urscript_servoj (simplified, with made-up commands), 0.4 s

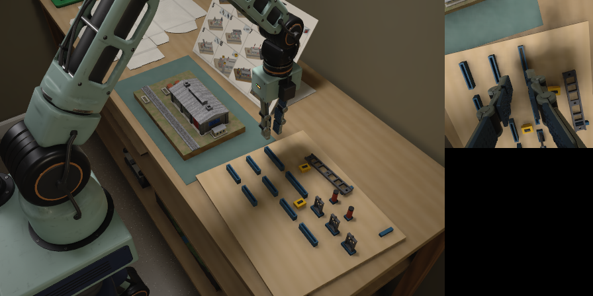R joints -4 37 2 101 -1 42 -80, 532 50 128, 0 1 -100, 100 -6 0, 22. Torso joints 425. Base. Camera 22 -524 871, 37 58 -73, 83 -55 -2
servoj([-0.0694, 0.6444, 0.0338, 1.7613, -0.0202, 0.7350, -1.4035])
rq_move(214)
set_torso([0.425])
set_base([0.000, 0.000, 0.0000])

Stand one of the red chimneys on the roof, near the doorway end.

servoj([0.0900, 0.7024, 0.0028, 1.6727, 0.0033, 0.7686, -1.5899])
